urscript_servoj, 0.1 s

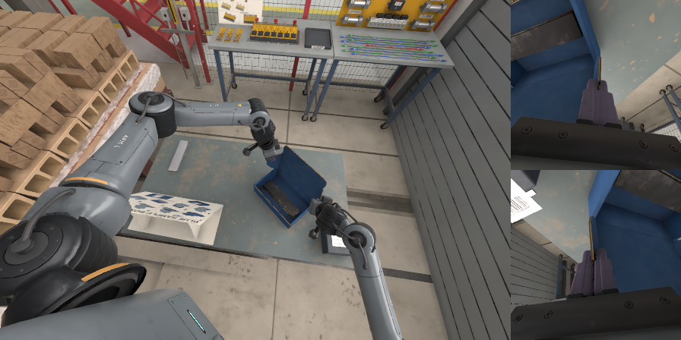R joints 34 17 -51 92 -48 -62 79, 546 -4 189, 50 20 -84, -39 92 -2, 6. L joints 75 44 -94 79 -59 -7 85, 586 272 193, 21 -16 -97, 61 79 1, 2. Torso joints 628. Base. Head 41 62. Camera 208 42 892, 35 31 -88, 66 -75 0
servoj([0.6003, 0.2987, -0.8879, 1.6015, -0.8446, -1.0889, 1.3865]) # right
rq_move(239) # right
servoj([1.3139, 0.7719, -1.6417, 1.3824, -1.0252, -0.1183, 1.4748]) # left
rq_move(250) # left
set_torso([0.628])
set_base([0.000, 0.000, 0.0000])
set_head([0.7201, 1.0811])

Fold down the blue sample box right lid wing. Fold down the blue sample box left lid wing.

servoj([0.5870, 0.2284, -0.9332, 1.5848, -0.6976, -1.2825, 1.5019]) # right
rq_move(254) # right
servoj([1.2761, 0.7635, -1.5923, 1.4330, -1.0544, -0.2402, 1.7573]) # left
rq_move(254) # left
set_base([0.000, 0.000, 0.0001])
